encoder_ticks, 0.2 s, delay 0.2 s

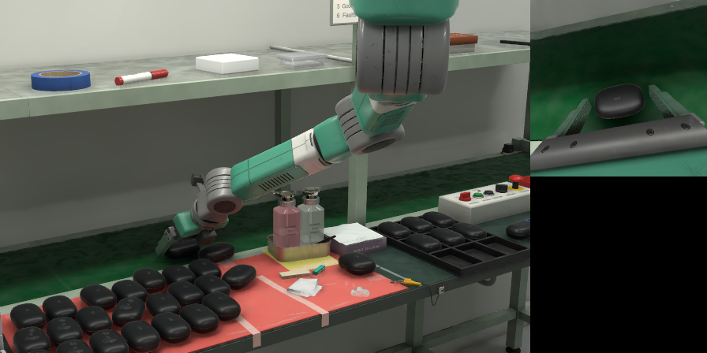R joints 39 65 -111 67 27 -29 -116, 686 -7 23, 70 8 -71, 12 -99 0, 102. Torso joints 191. Camera -801 718 639, 81 -51 -27, -53 -85 0
2495,2790,781,2808,2354,1716,732,102,191

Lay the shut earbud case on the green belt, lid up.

2551,2828,777,2928,2356,1655,742,102,191
